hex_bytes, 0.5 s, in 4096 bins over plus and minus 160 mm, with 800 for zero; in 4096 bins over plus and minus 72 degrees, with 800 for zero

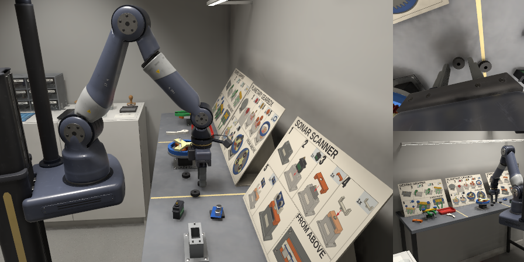R 12 504 938, -1 100 0, 9 0 -100, 45. Base. Camera 529, 0 33 94, 100 1 0

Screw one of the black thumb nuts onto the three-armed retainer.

7F6807851800800800ABF800800800
